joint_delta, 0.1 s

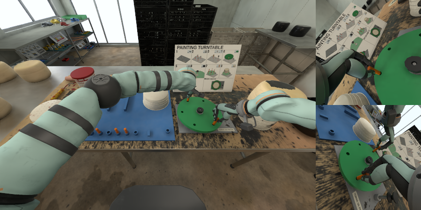R joints 52 97 -52 132 87 -50 43, 424 -274 959, -1 0 -100, 87 50 -1, 3, tips 12 29 105, 20 42 105, 5 47 105. L joints 103 9 -86 59 81 -57 70, 583 -177 959, 7 -5 -100, -86 50 -9, 3, tips 12 -31 104, 20 -48 105, 5 -46 106. Torso joints 238. Base. Head 0 40. Camera 147 -2 1361, 67 0 -74, 0 -100 0

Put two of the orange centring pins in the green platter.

R493495497499486504504497t502511496i499498499m500496498 L499497492498497508502497t500488496i499507497m500506497 B500500500 E500500
